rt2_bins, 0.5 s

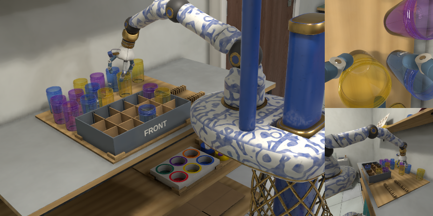R 759 3 118, 29 17 -94, 84 -52 17, 74, tips 0 -45 147, 37 21 146, -40 24 147. Base. Camera -712 1104 803, 66 -61 -43, -70 -72 -5

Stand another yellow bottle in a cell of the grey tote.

0 118 135 144 128 128 128 169 128 138 127 118 123 126 138 122 126 128 128 128
